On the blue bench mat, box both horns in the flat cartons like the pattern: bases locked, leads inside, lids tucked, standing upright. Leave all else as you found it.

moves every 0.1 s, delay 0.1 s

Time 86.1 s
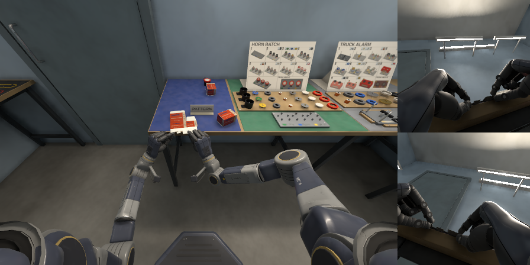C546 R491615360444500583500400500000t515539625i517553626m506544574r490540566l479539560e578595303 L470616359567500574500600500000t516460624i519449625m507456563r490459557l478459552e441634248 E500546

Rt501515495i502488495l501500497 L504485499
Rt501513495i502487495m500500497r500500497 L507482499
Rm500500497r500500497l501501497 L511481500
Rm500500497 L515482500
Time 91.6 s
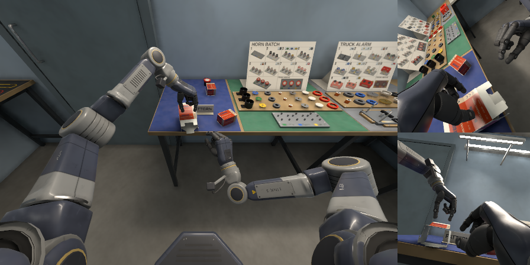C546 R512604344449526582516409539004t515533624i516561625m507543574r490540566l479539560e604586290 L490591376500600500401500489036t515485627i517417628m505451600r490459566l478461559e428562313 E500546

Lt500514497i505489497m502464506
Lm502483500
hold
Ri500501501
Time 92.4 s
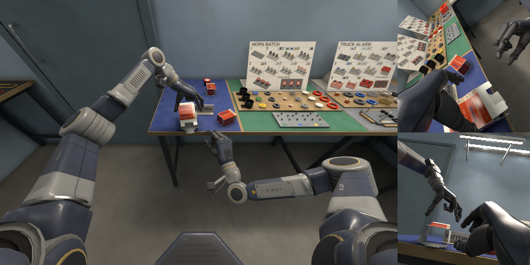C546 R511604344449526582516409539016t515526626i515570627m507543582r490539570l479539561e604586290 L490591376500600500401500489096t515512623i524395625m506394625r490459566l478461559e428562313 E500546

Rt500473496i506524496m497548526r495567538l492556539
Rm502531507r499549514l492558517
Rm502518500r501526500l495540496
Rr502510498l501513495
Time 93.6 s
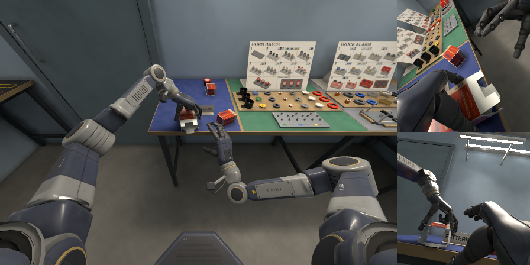C546 R511604344449526582516409539096t515488623i521604625m504607625r488607622l472603603e604586290 L489605376500600500401500485096t515512623i524395625m506394625r490459566l478461559e425571311 E500546

hold
hold
R496496500502501501500t500504501i500495500m500495500r500495500l500496502 L499499499500500499500t500495501i500505501m500505500
R492491501503502502500t500511501i500488500m500488500r500488500l500490505 Lt500488502i500512501m500512500e499497500
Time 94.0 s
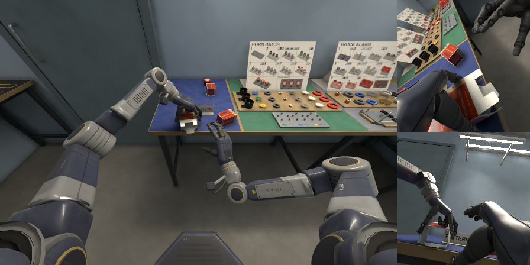C546 R511604344449525582517409538096t515488623i521604625m504607625r488607622l472603603e604586290 L489607377500600500401500485096t515512623i524395625m506394625r490459566l478461559e425572311 E500546

R486485501503504503500t500515501i500489500m500488500r500488500l500490505 L499500499t500494501i500507501
R483481502502505503500t500513500i500493499m500488500r500489500l500489504 Lt500499501i500497499m500511500
R481479503502505504500t500512500i500491499m500488500r500488500l500489502 Lm500507500
R481478502501505504500t500513500i500488500m500488500r500488500l500489501 Lt500492501i500503500m501500500
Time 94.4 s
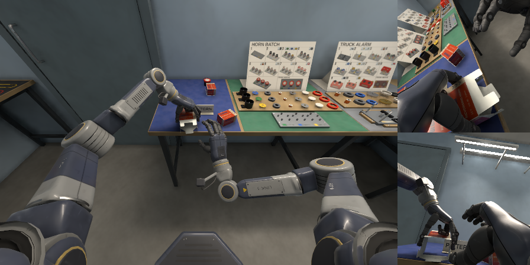C546 R505597345453520586523409534073t515504624i521591625m504592625r488592622l473590609e599591293 L488607377501600500401501485091t515508624i524399625m506406626r490459566l478461559e424572311 E500546

R481479502500505503500t500514500i500488500m500488500r500488500l500489500e475509512 Lt501482502i500509501m500501500r500500497l501499498
R480479503500505503500t500511500i500488500m500488500r500488500l500490500e473507513 L500499499t500479502i500510501m500504500
R479479503499505504500t500510500i500488500m500488500r500488500l500489500e471508512 L500495499t500486502m499508500r500500497l501499497
R479481502498505504500t500509500i500488500m500488500r500488500l500496500 L498489499500499499500t500488501i500507501m500511499r500500497l501500498
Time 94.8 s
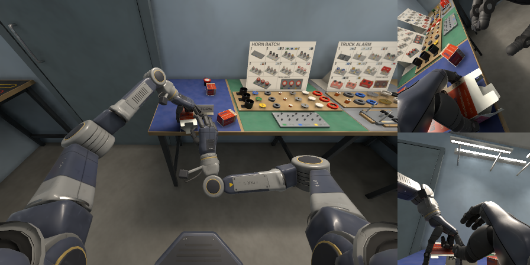C546 R497588347459518590530410532043t515518624i521576625m504577625r488577622l473575610e588595298 L488607377501600500401501485081t515500625i524403626m506404625r490459563l479460558e424571311 E500546

R477485502498505503500t500508500i500495500m500495500r500495500l500496500 L490481498501497495500l500500498
R474489502497505503500t500503500i500496500m500495500r500496500l500498500 L482474498502495491500r500500497l500500498
R472491501496505503500t500499500m500499500e461504509 L474471499503492488500
R471492501495505502500t501504499i500496499m500498500e460500509 L472471499503492487500m499509500r500500497l500499498
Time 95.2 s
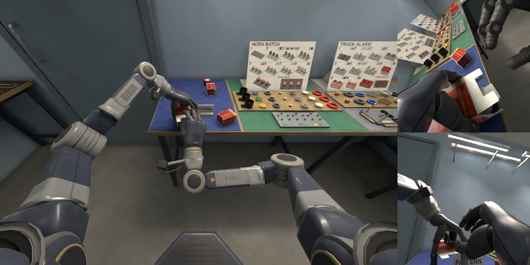C546 R486582349465520592537413533026t515526624i521567625m504568625r488568622l472570610e573599302 L483597376510599503403511479081t515500625i524404626m507405625r490459560l479460555e419571309 E500546

R472492502494505502500t500502500i500499500e460498507 L476476498503493489500
R474493502494504502500t501505499i500498499e462497505 L484482498502495492500r500499497l500499498
R480494501494503501500t500499500i500502500 L493490499
R487495500495503501500 L499497499500499499500
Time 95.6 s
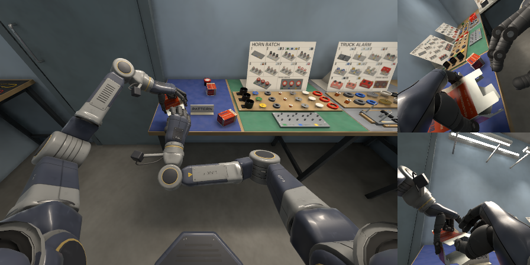C546 R474579350471528591542418539022t515529624i521564625m504567625r488567622l472569610e556598305 L475588377525597508408526470081t515500625i524404626m506405625r490459557l479459553e410574303 E500546

R495497500 Lm500509500r499499499l500499498
R499499499499500500500 L501500499
hold
hold
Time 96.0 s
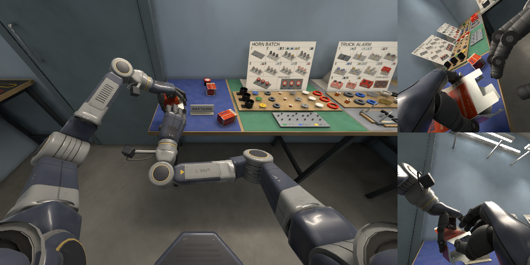C546 R472578350473532591543420541024t515527624i521567625m504567625r488567622l472569610e550597306 L474588377525597508408526470081t515500625i524404626m506405625r490458556l478458551e409574302 E500546

hold
hold
hold
L502499499
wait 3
R497502509
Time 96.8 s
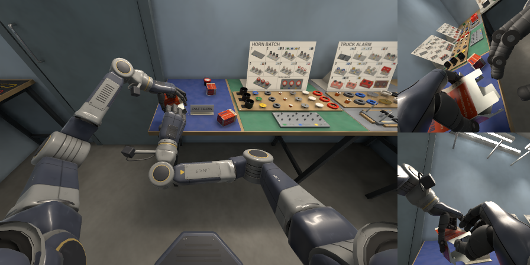C546 R472578350473532591543420541024t515527624i521567625m504567625r488567622l472569610e550597306 L475588377525597508408526470081t515500625i524404626m506405625r490458556l478458551e409574303 E500546

R493504518
R491505521501501501500
R492506520
R497511513e499499500
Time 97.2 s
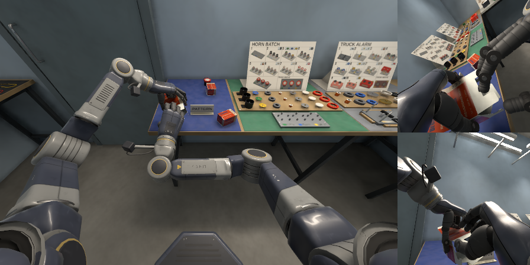C546 R469580357473531591544420540024t515527624i521567625m504567625r488567622l472569610e548597306 L475588377525597508408526470081t515500625i524404626m506405625r490458556l478458551e409574303 E500546

R503516505
R506519502
R505519502
R504516506
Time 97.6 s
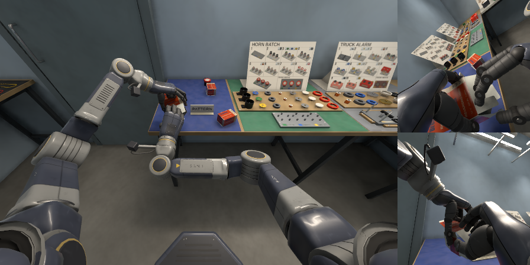C546 R469587361473531591544420540024t515527624i521567625m504567625r488567622l472569610e548599305 L475588377525597508408526470081t515500625i524404626m506405625r490458556l478458551e409574303 E500546

R504511509501500500500
R510504508505502500500
R516498506510505501500
R514498506516508502500i500501500e494499500
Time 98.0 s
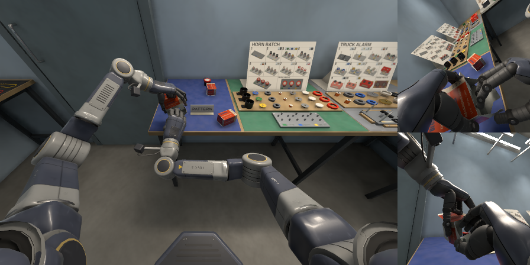C546 R471592364474528593545418537024t515527624i521567625m504566625r488567622l472569610e550600304 L475588377525597508408526470081t515500625i524404626m506405625r490458556l478458551e409574302 E500546

R508500506520509502500t500506499i500498500m500498500e482498500
R501500505519509501500t500508498i500497499m500498499
R498501504515508500500t500508498i500496499m500498499
R499500501509504500500t500503500i500498500
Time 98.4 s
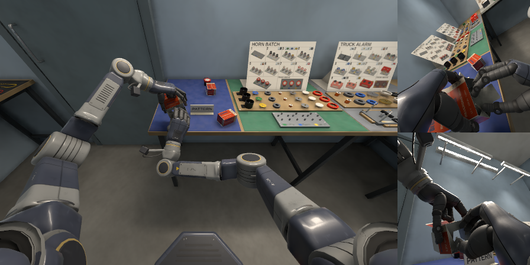C546 R475591368486501599549413508019t515531623i521565625m504565625r488567622l472569610e544600303 L475588377525597508408526470081t515500625i524404626m506405625r490458556l478458551e409574302 E500546

R501498497502501499500t500498501i500501501m500501501
R508496490494498492500
R514494483489495485500i500501500
R519493483488492481500t500494501i500502500m500501500
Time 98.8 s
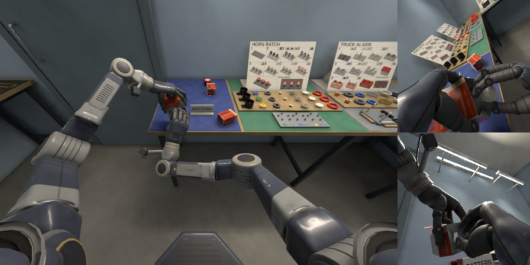C546 R476590367489498599545411503017t515533623i521564625m504565625r488567622l472569610e545600303 L475588377525597508408526470081t515500625i524404626m506405625r490458556l478458551e409574302 E500546

R521495489488488479500t500495501e560487505
R521497494489486479500e561479503
R522498496489486479500e559473499
R522498496489486479500e556466496
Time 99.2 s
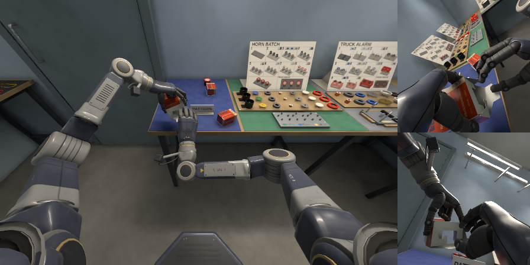C546 R484589361476522595513404525023t515528624i521566625m504566625r488567622l472569610e571595305 L475588377525597508408526470081t515500625i524404626m506405625r490458556l478458551e409574303 E500546

R521498496489485479500e552459493
R522498501489484479500e550448490
R525499511490480477500e549434484
R522501518491478478500e536435483
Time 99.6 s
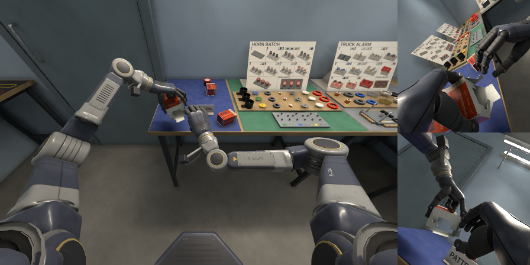C546 R493590361467546582475412540024t515528624i521566625m504566625r488567622l472569610e594577302 L475588377525597508408526470081t515500625i524404626m506405625r490458556l478458551e409574303 E500546

R510501519494483484500
R496501514496489491500
R485502504498494496500
R481503495
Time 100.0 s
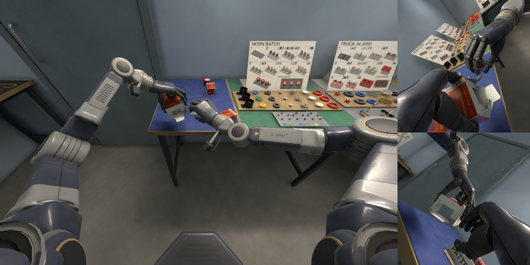C546 R498591367462562569445425537024t515528624i521566625m504566625r488567622l472569610e603556298 L475587377525597508408526470081t515500625i524404626m506405625r490458556l478458551e409574303 E500546

R480504491
R480505491e483503512
R481505492e484502511
R481505492e482504511
